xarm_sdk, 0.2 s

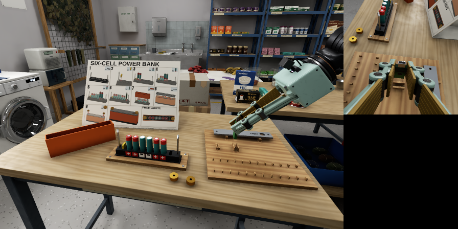R 436 -667 107, 70 1 -71, 2 -100 1, 23. Base. Camera 552 -119 363, 17 -90 -40, -98 -19 1
arm.set_servo_cartesian([435.9, -667.4, 106.9, 179.3, -44.6, 1.8])
arm.set_gripper_position(110)
base.move(0.0, 0.0, 0.0)

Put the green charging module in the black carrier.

arm.set_servo_cartesian([473.9, -649.9, 138.9, 177.8, -44.9, 2.9])
arm.set_gripper_position(85)
base.move(0.0, -0.1, 0.0)
